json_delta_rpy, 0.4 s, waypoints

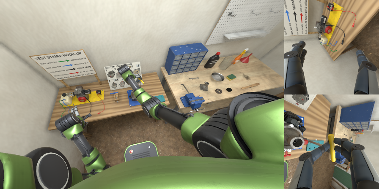R 692 -112 1141, 33 -73 -60, 25 -55 80, 7, tips 0 -12 144, 12 13 146, -12 13 146. L 426 386 1147, 69 33 -65, -58 -28 -76, 126, tips 0 75 145, 12 -74 147, -12 -74 147. Base. Head -12 58. Camera 102 -13 1833, 52 -11 -85, -21 -98 0

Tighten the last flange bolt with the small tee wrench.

{"right": {"position": {"x": 0.0, "y": 0.1, "z": 22.8}, "rotation": {"roll": 0.1, "pitch": 0.0, "yaw": 0.0}, "grip": 0.00, "thumb": {"thumb_x": 0.0, "thumb_y": 25.5, "thumb_z": -14.4}, "index": {"index_x": 0.0, "index_y": -21.7, "index_z": -9.7}, "middle": {"middle_x": 0.0, "middle_y": -21.8, "middle_z": -10.7}}, "left": {"position": {"x": 0.0, "y": 0.1, "z": -0.1}}, "base": {"forward": 0.0, "left": 0.2, "turn_left": 0.0}}
